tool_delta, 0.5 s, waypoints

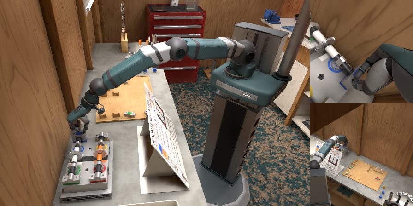R -322 709 764, 1 100 0, -95 1 -30, 0, tips 14 28 122, 20 38 114, 7 44 70. Base. Camera 846, 1 58 81, 100 -2 0

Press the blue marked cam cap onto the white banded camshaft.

R500508494502500500529t501487503i495540511m499500501 B501500499
